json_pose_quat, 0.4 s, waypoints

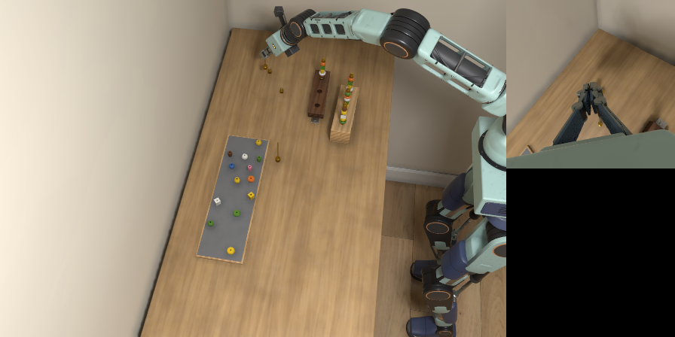R 731 -349 115, 46 -36 -81, -63 -78 -1, 1. Base. Camera 483 1000 1468, 13 -55 -83, -98 -18 -3
{"arm": {"position": [0.731, -0.349, 0.115], "rotation": [0.096, 0.897, -0.318, 0.292], "gripper": 0.001}, "base": [0.000, 0.000, 0.000]}

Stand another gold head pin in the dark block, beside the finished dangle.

{"arm": {"position": [0.606, -0.308, 0.117], "rotation": [0.164, 0.792, -0.531, 0.253], "gripper": 0.000}}
